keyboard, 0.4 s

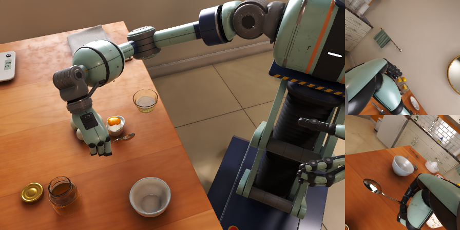R -191 743 536, -1 100 -3, 54 -2 -84, 0, tips 17 39 105, 19 52 107, 6 44 63, -10 42 56. L 248 489 369, -96 14 24, 24 3 97, 96, tips 15 12 123, 21 -106 124, 4 -106 125, -13 -107 122. Camera 1560, 0 74 67, 100 0 0

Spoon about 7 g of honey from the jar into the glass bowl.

R> a3 r44 s9 k15 q4 j10
